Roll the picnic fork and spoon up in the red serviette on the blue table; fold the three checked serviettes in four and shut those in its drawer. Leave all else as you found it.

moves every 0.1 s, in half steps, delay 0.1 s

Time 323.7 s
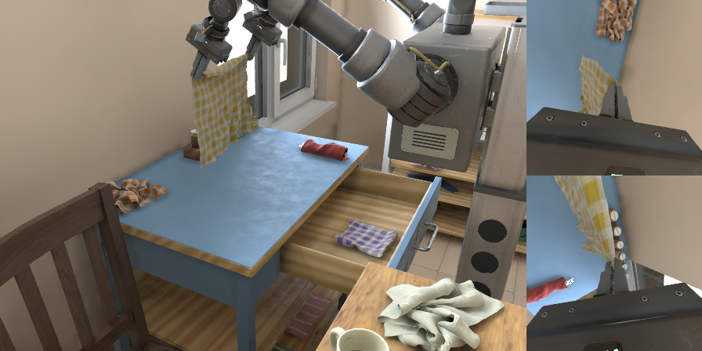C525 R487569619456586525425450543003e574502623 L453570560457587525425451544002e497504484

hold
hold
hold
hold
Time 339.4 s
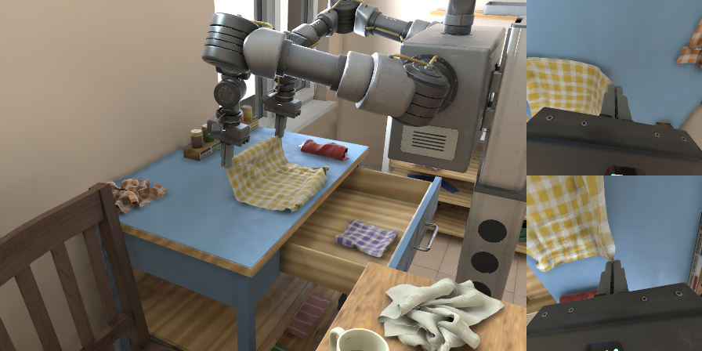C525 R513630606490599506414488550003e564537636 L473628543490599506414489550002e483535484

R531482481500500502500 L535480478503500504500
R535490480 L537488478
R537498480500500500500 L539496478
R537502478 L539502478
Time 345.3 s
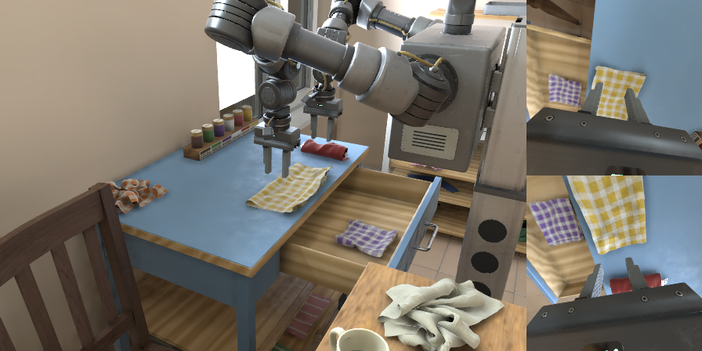C525 R544626587500600501413499550041e567531637 L507626523499600500413500550040e486523477

R514492540 L498512502500534500500
R514492540 L499512504502534500500
R514490538 L496512503502536500500
R514490536 L496512501502536502500
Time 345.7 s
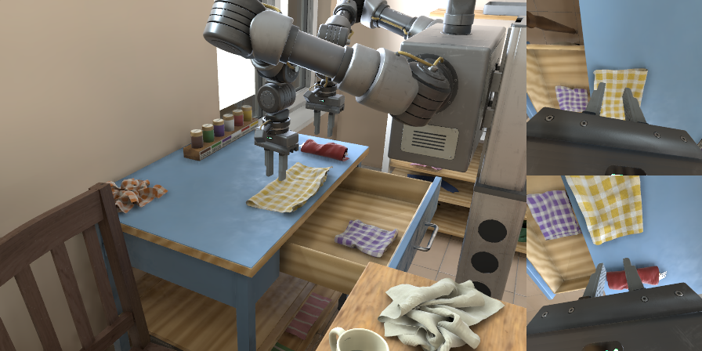C525 R547625595499600500413500550033e573530644 L507629524500600501428499569032e485526477

R514492536 L496512503502534502500
R514492538 L498512502500534500500
R514492538500502500500 L498512502500534500500e499506504
R514492538e534490523 L498512502502534500500e498504502
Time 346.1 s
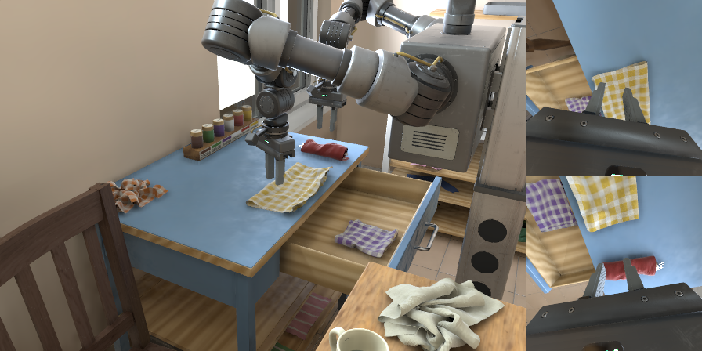C525 R550623602499600500413500550033e580529651 L506631524500600502445498584032e484528477

R514492538 L498512502502534500500
R514490538 L498512500502534500500
R514492538 L498512502502534502500
R512492539 L496512503500534502500
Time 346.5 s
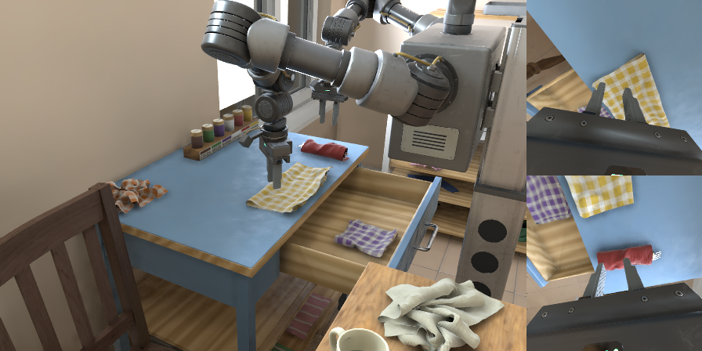C525 R553621611499600500414500550033e587528656 L505634524501600503472497596032e484530477

R514492538 L496514503500534500500
R514492536 L498512502502534500500e495518495
R507496521 L498512502502536500500e493528491
R501498506 L498512500502536500500e495526495
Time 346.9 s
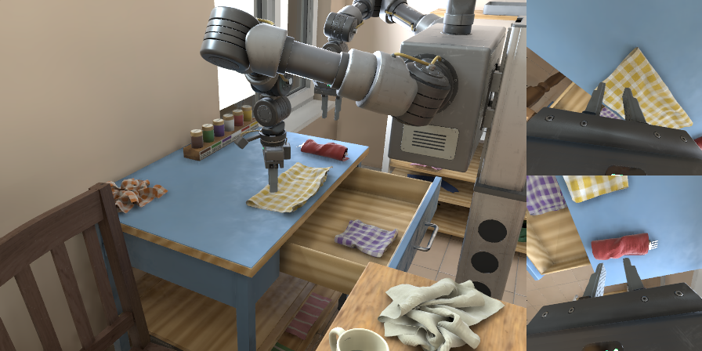C525 R556619620499600500414500550033e595527661 L505637525501600503498497600032e483533477

L496512501502534500500e495520495
L496512503502534500500e498510500
R502500500 L496512503500534502500e496510501
L498512502500534502500e496510501
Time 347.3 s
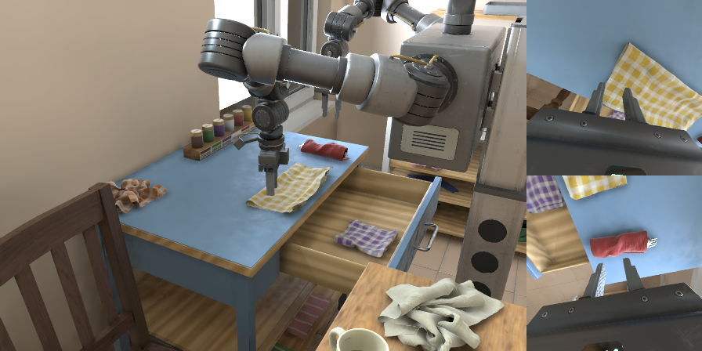C525 R556619620500600500414500550033e596527661 L504640525502600504524495597032e482537476

L498512502502534500500e498510500
L498512502502532500500
L498508500500520500500
hold
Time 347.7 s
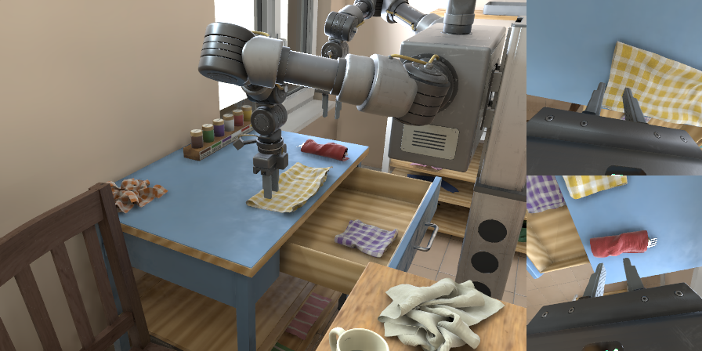C525 R556619620499600500414500550033e596527661 L504642526503600504545495589032e481539476

hold
L500518500
L500538500
L500548500
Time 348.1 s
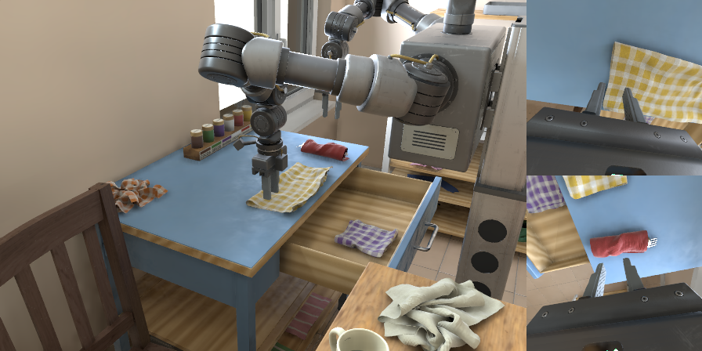C525 R556619620499600500414500550033e596527661 L504644526503600504550495586032e481541477

L500542502502500502500
L502526500
hold
hold
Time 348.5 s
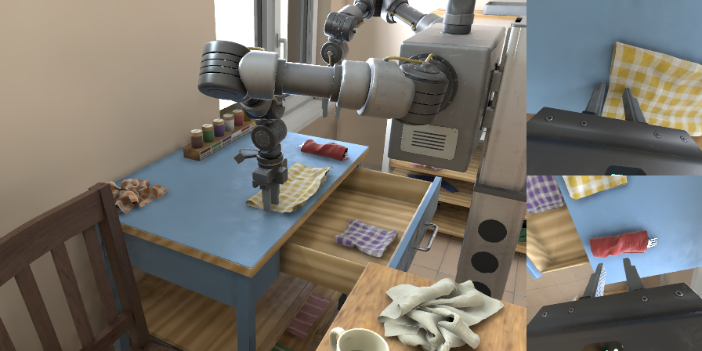C525 R556619620500600500414500550033e596527661 L504653526502600505550495586032e480548478

hold
hold
L498500500
L500502500
L500504500
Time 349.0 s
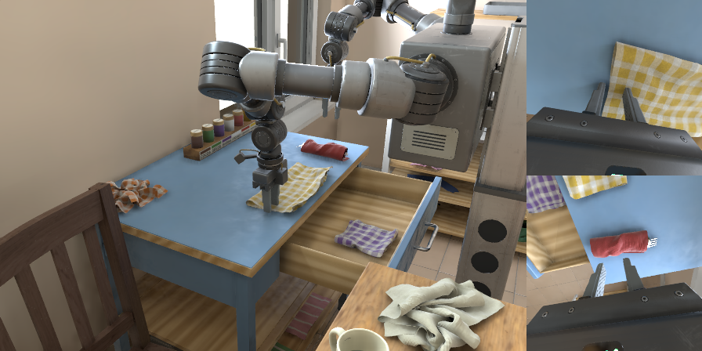C525 R556619620500600500414500550033e596527661 L503653526502600505550495586032e480548478

L500506500
hold
L502504500500500500495
L502504502
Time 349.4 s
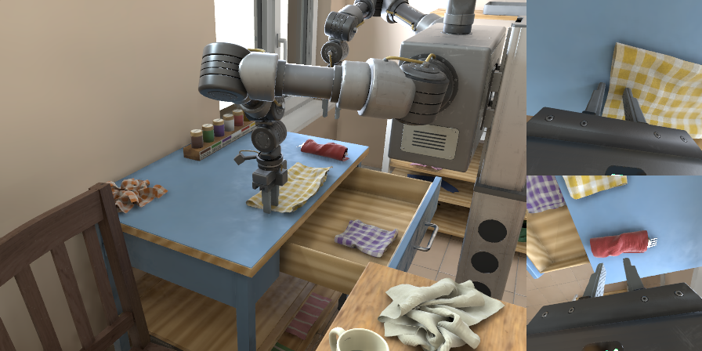C525 R556619620499600500414500550033e596527661 L503653526502600505550495586032e480549478

L502504502500500498490
L503504506
L503504506502500500494
hold
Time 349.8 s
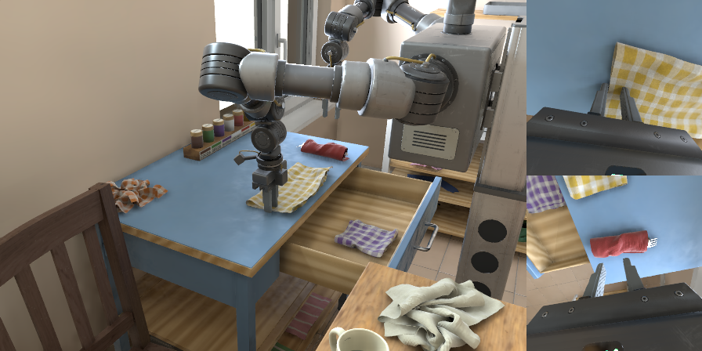C525 R556619620499600500414500550033e596527661 L503654526502600504550495586023e480549479

L503504504500500500495
L503504504
L505504503500500500493
L505502505502500500493
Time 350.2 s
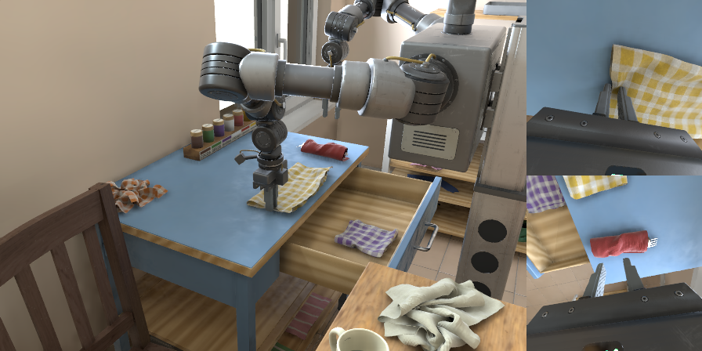C525 R556619620499600500414500550033e596527661 L504653527502600504550495587014e480549479

hold
L503504504
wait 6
L500502502
L503502504500500498500
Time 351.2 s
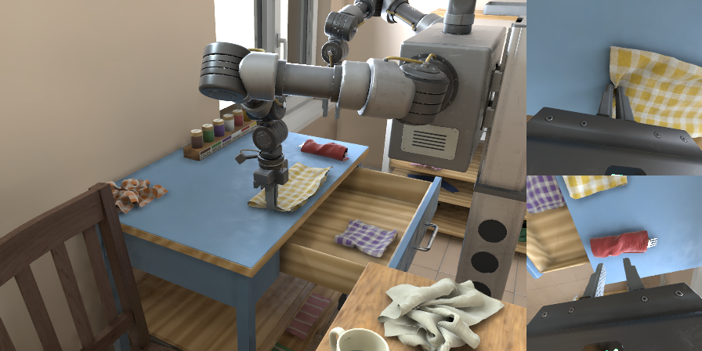C525 R556619620499600500414500550033e596527661 L504653527502600505550495586007e480549479

hold
L503500504
L505490505
L505480507500502498490
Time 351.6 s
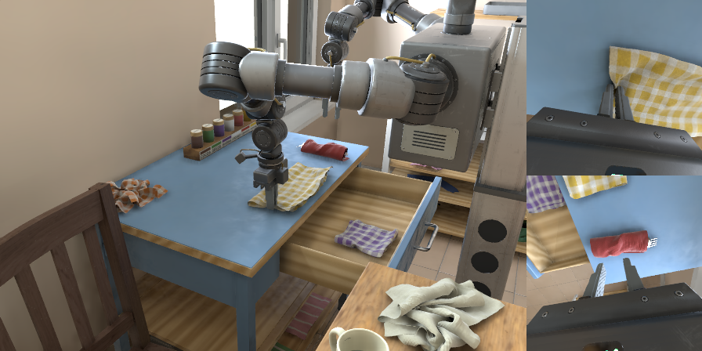C525 R556619620499600500414500550033e596527661 L504653527503600505550495587006e480549479

L505472507
L503470508500500500500
L508468511
L510462515
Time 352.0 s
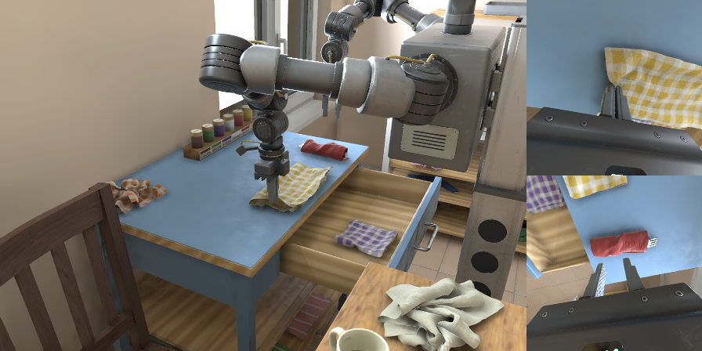C525 R556619620499600500414500550033e596527661 L505647529503600505550494586002e480545480

L511460517
L509464517
L506478511
L503492504
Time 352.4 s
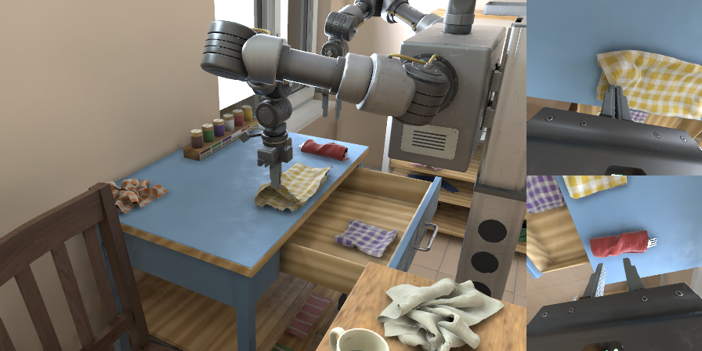C525 R556619620499600500414500550033e596527661 L507639533503600505550494586002e482539482

hold
hold
hold
L495516491
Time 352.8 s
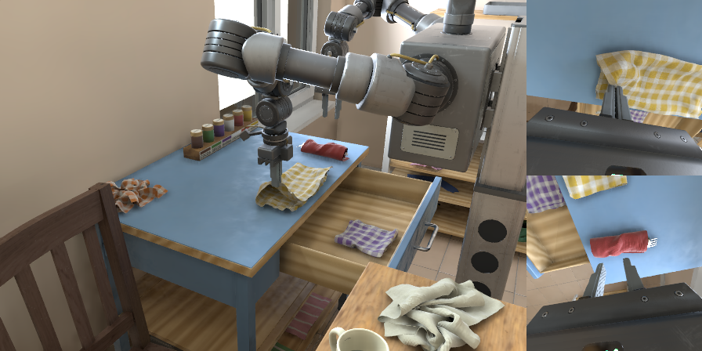C525 R556619620500600500414500550033e596527661 L507639533503600505550494586002e482538483

L487530482
L484538478500498502500e494522487
L484538478
L487534482498500502500
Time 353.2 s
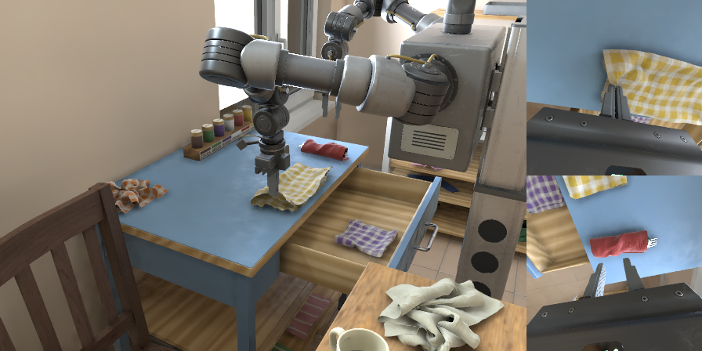C525 R556619620500600500414500550033e596527661 L505645529503600505550495587002e481542480

L490530485496500503540
L495518493496500503540
L498506500498500500540
L503498504500500500540
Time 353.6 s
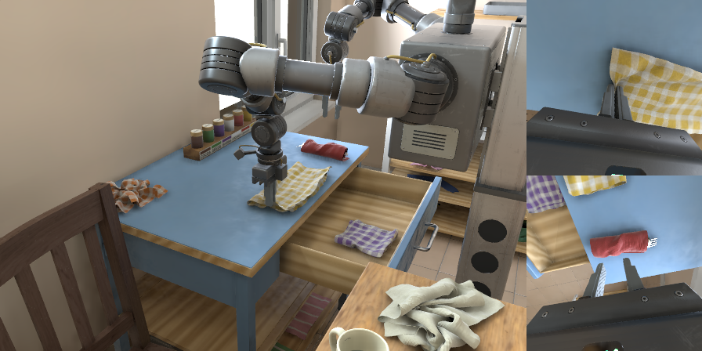C525 R556619620500600500414500550033e596527661 L503650527501600503550497587003e480546480

L503496504500500500529
hold
L500498502
L502500502
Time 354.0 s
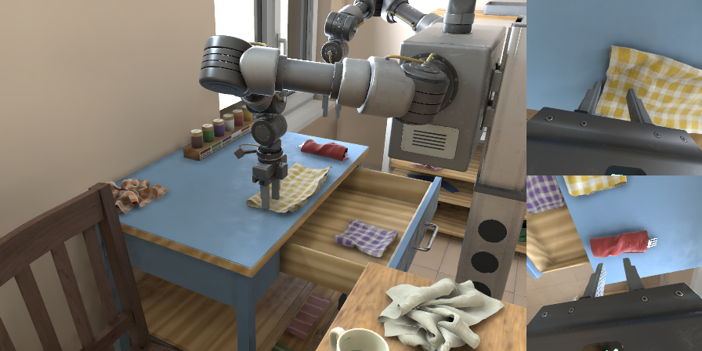C525 R556619620499600500414500550033e596527661 L503650527502600502550497587046e480546480

L502500502
hold
hold
L500510498502500500500
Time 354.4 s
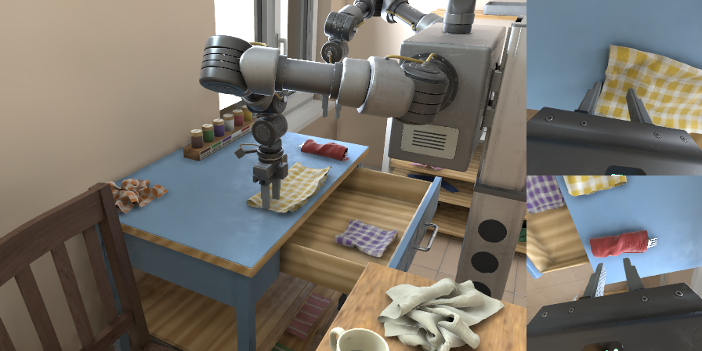C525 R556619620499600500414500550033e596527661 L504650528502600502550497587046e480546481

L501520496
L499516496
L500504498
hold
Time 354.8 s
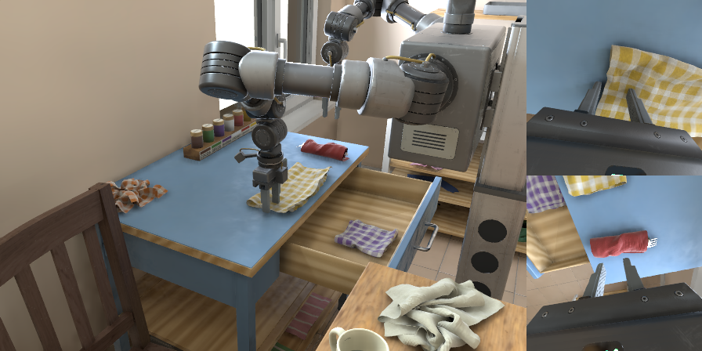C525 R556619620500600500414500550033e596527661 L503653527502600503550496587046e480548480

hold
hold
L500502500
L500504500
L500506500
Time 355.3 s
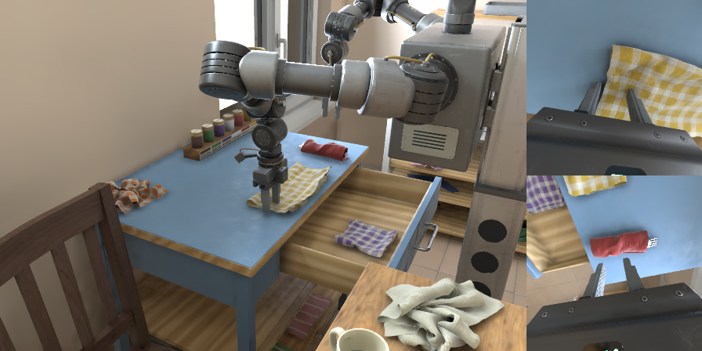C525 R556619620499600500414500550033e596527661 L504653527502600503550496587046e480548480

L500506502
L500506500
L500506500
hold
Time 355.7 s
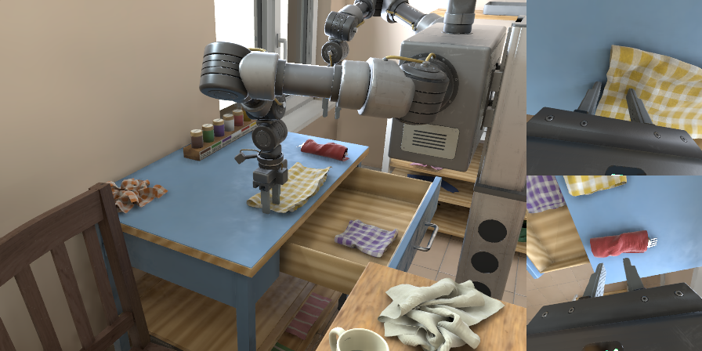C525 R556619620499600500414500550033e596527661 L504653527501600503550497587046e480549480

L500506502500500500494
L503506504
L503506506502500500489
L503504504
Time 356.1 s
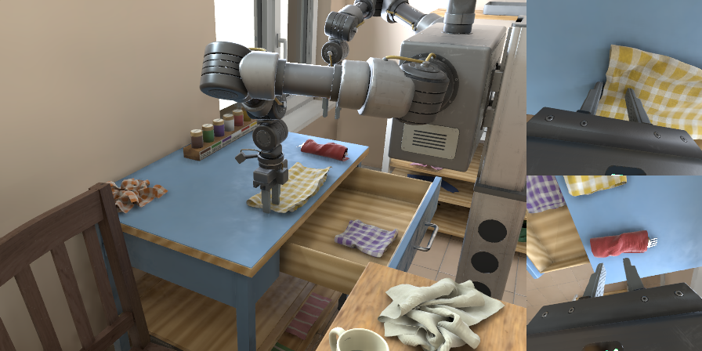C525 R556619620499600500414500550033e596527661 L504654527501600503550497587040e480549481

L503506504502500500494
L503506506
L505504507500500498493
L505504507
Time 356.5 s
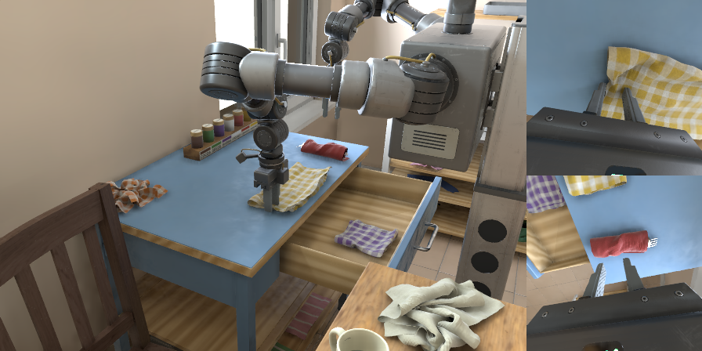C525 R556619620499600500414500550033e596527661 L504654528501600503550497587031e480549482

L503506506500500500494
L503506506
L503506506500500500495
L505504507
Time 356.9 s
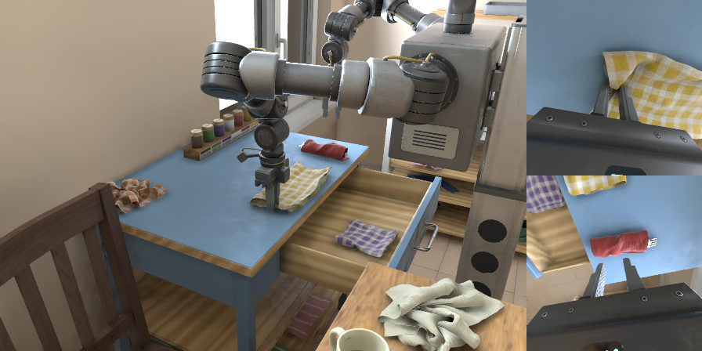C525 R556619620499600500414500550033e596527661 L505654529501600503550497587017e480549483

L503506506500500500494
L503506508500500500494
L503506506
hold
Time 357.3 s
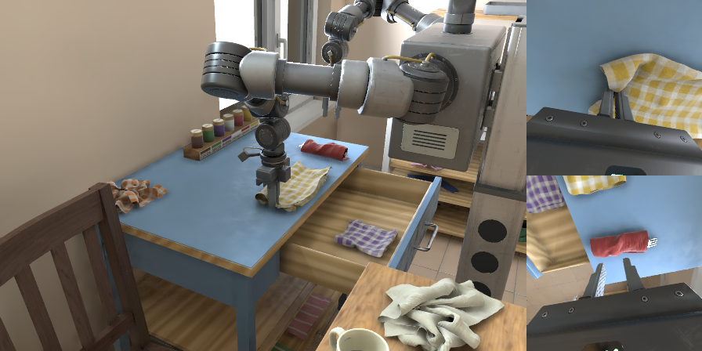C525 R556619620499600500414500550033e596527661 L506653531501600503550497587005e480549484

L503504504
hold
hold
L502506502
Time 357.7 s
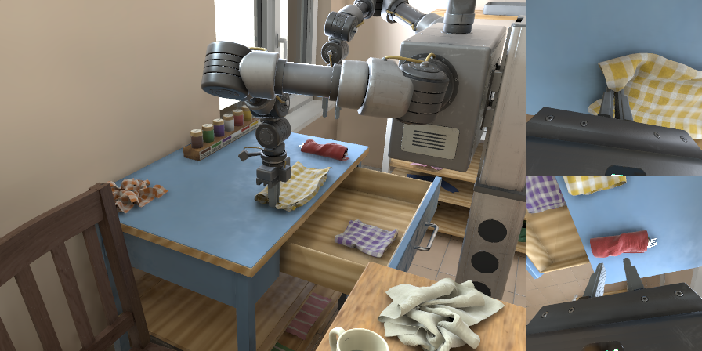C525 R556619620499600500414500550033e596527661 L506653531501600503550497587005e480549485

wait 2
L500502502
L502502502
hold
L503500504502502498500
L503490506
L505476505500500498495
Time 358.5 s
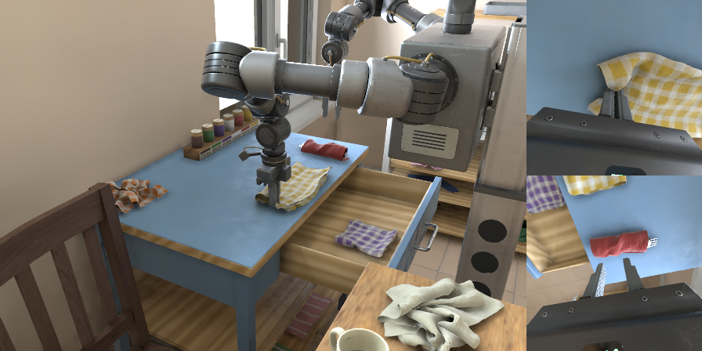C525 R556619620499600500414500550033e596527661 L506653532502600503551496586003e480549485

L505470505
L505468505
L508464511
L511458517
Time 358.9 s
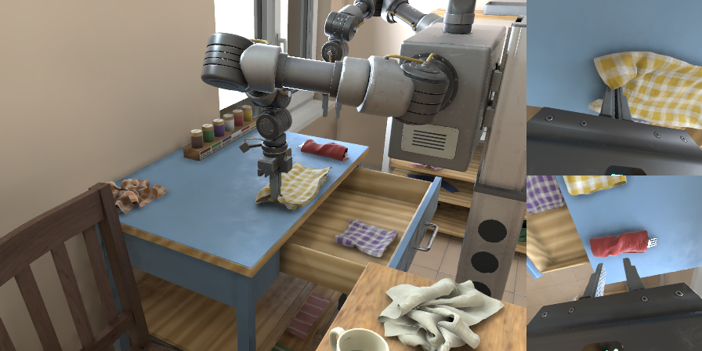C525 R556619620499600500414500550033e596527661 L507647533503600503550496586002e481545485

L511456521
L511458521
R500500500 L508474513
L503492504
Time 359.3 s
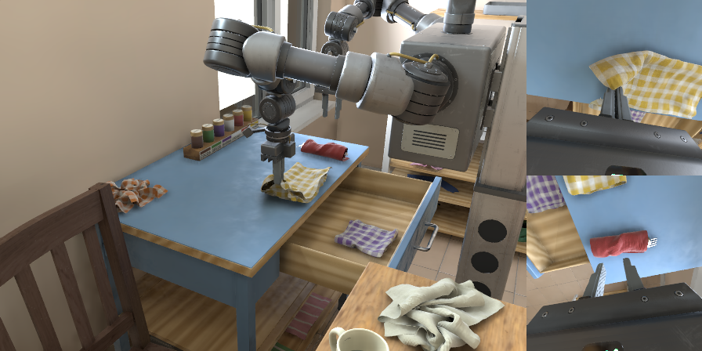C525 R556619620499600500414500550033e596527661 L510638537502600503550496586002e483538488

hold
hold
hold
hold
L508486513498500502500
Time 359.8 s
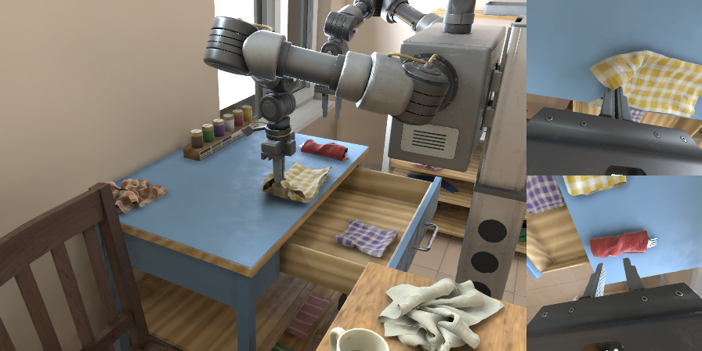C525 R556619620500600500414500550033e596527661 L510637537503600503550496586002e483537488

L514474526
L517466532496500503500e519466542
L519466531496500503500e521466541
L519468531e520470535
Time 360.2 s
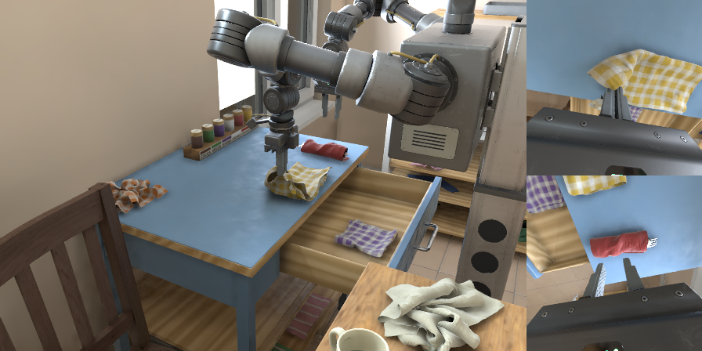C525 R556619620500600500414500550033e596527661 L512633541501600502550498586002e485533494

L519470531498500502500
L522474539
L525482547
L528486550
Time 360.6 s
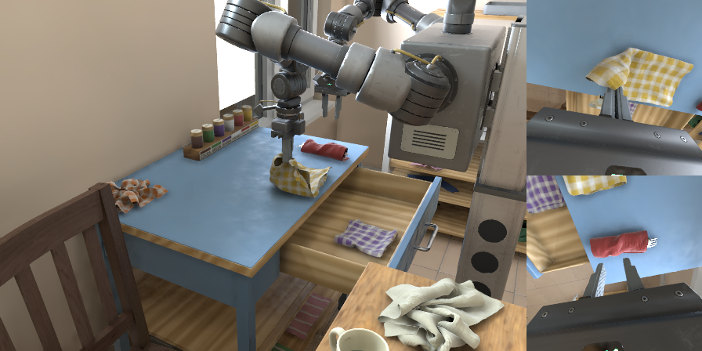C525 R556619620500600500414500550033e596527661 L516627548500600500550500586002e490527502

L530488550
L530500548
L528512550
L528518550
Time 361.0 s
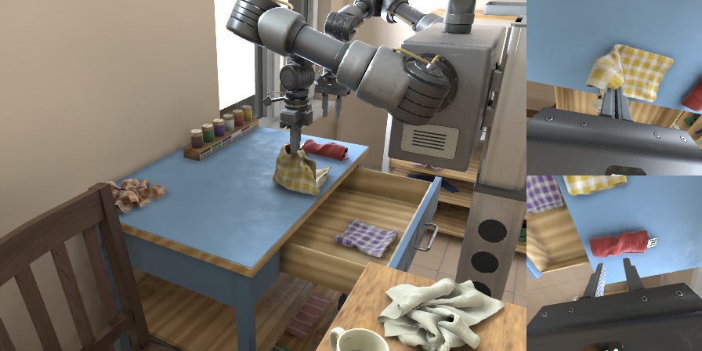C525 R556619620499600500414500550033e596527661 L522625560500600500550500586002e495527513

L528522548
L527532546e526522551
L525542543
L524548539
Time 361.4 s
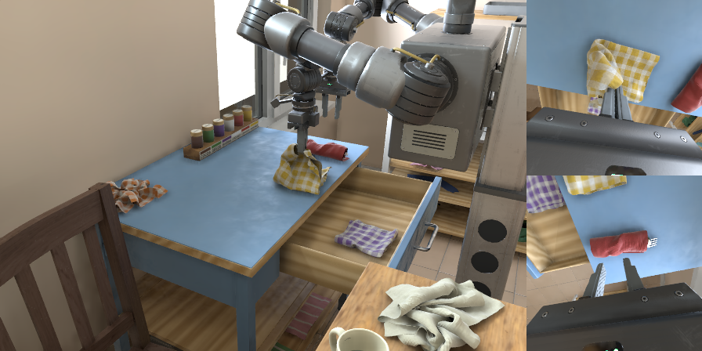C525 R556619620500600500414500550033e596527661 L528630570500600500550500586002e500531524

L522544537
L514528522
L505510507
L500500500
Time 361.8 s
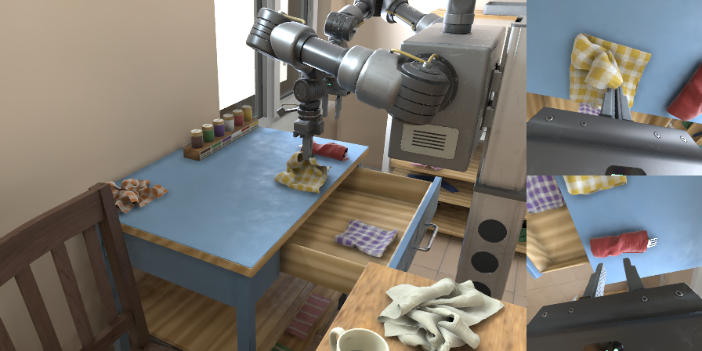C525 R556619621500600500414500550033e596527661 L533638578500600500550500586002e504539533

hold
hold
hold
L503510508
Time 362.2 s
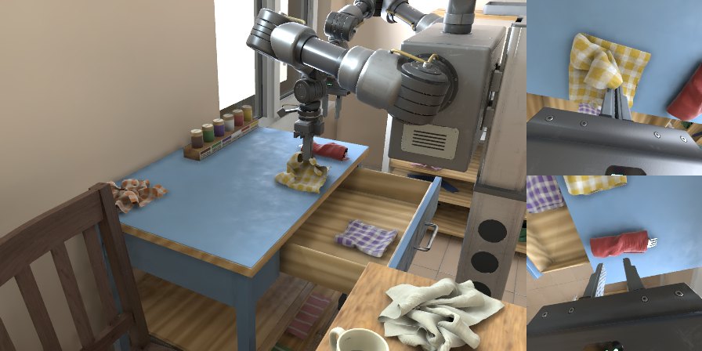C525 R556619620499600500414500550033e596527661 L533639578500600500550500586002e504539533

L508522515
L511528519
L513526520500498498528
L514516524509498493500
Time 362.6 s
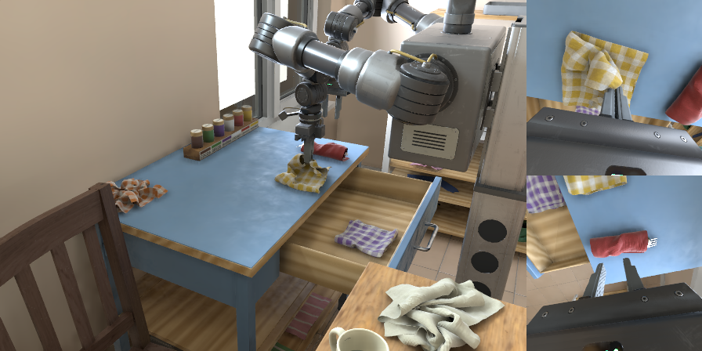C525 R556619620499600500414500550033e596527661 L534642580500600500550500586002e506542535

L516506528521500489540
L519500529524500486540
L519496533524500486540
L519496533524500486537
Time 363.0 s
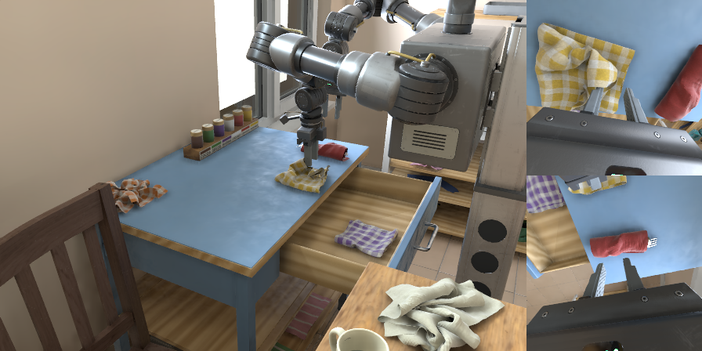C525 R556619620499600500414500550033e596527661 L538644586507599511549487586043e503547533

L519496531524500486500
L519500531519500489500
L517502530513500494500e500514502
L519502529509500495500e503510506
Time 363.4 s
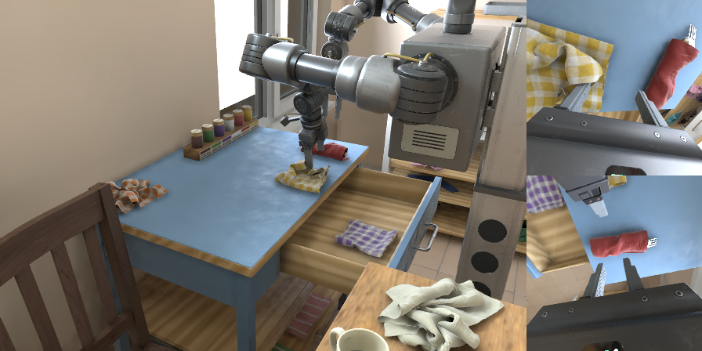C525 R556619620499600500414500550033e596527661 L542644593516595527547469583080e499552529

L516494528507500495500e505506507
L511468521
L505446509502500500500
L503458504
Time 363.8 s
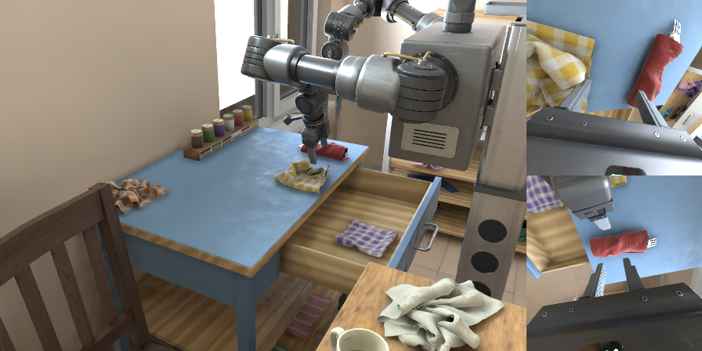C525 R556619620499600500414500550033e596527662 L545643598519593531546463581080e500552530

hold
hold
hold
hold
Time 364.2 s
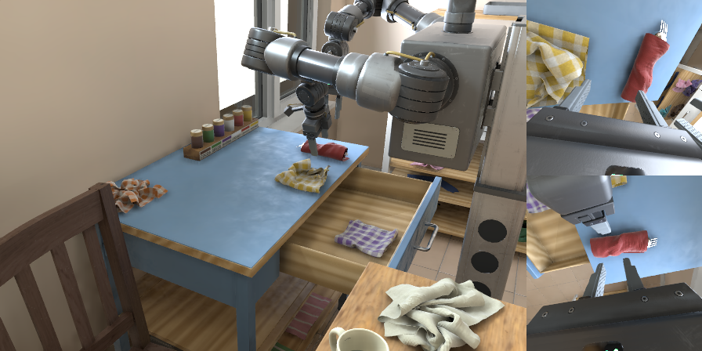C525 R556619620499600500414500550033e595527662 L545636599519593532546463581080e500548530

L484482476492496503460
L471466454483492507500
R500498498500500498500 L463458445479490509500
L461460447479488509460
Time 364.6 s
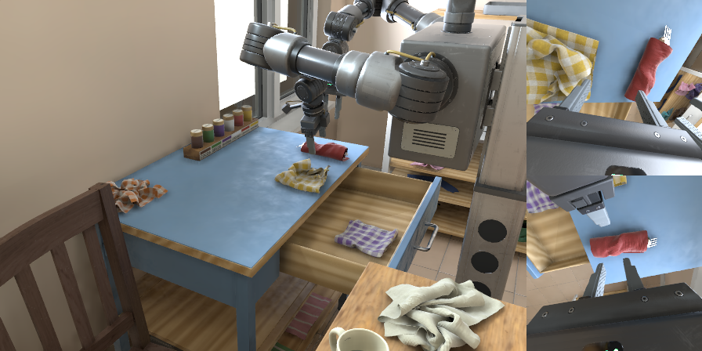C525 R556619620500600500414500550033e595527661 L543634596517594529545467583080e499544528

L454472454483480505473
L449484459490470500500e485478468
L446490464494468499500
R497500494500500500468 L446492464494468499500
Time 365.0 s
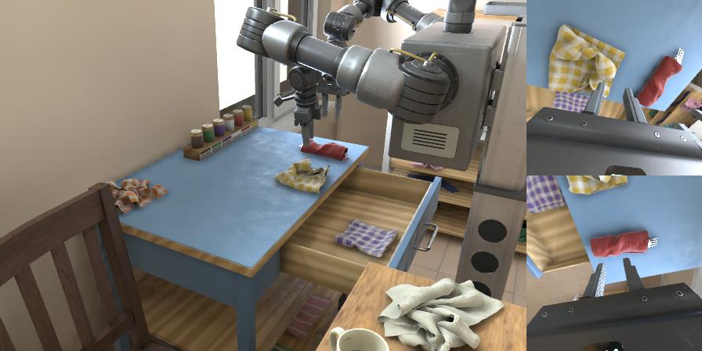C525 R556619620500600500414501550033e595527661 L533627585509598518532480593034e498536523

R483508468 L444492464494466499500
R466518440 L444492464496468499500
R458522428 L444492464496468499500
R458522426 L444492462494466499500
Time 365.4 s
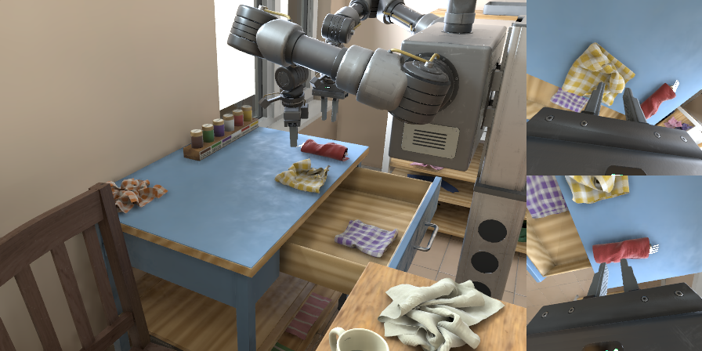C525 R553621614500600499414501550016e588528657 L521625577506599516508484598034e493534514

R460522427 L446490464494466501500
R462524427e431514436 L446490466494468501500
R460522427 L446492466494468499500
R458522428 L446492464496468499500
